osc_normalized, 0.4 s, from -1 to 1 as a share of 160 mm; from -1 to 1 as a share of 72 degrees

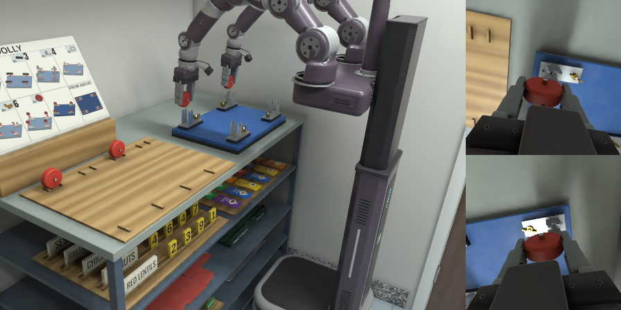R 569 -167 154, 11 0 -99, 0 -100 0, 58. L 565 163 153, 10 0 -99, 1 -100 0, 58. Base. Camera -360 1407 634, 45 -79 -42, -86 -51 5

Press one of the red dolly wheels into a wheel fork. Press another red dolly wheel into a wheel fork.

[0.001, 0.003, 0.000, 0.000, 0.000, 0.000, -0.04, 0.001, 0.003, -0.001, 0.000, 0.000, 0.000, -0.04, 0.000, -0.139, 0.000]
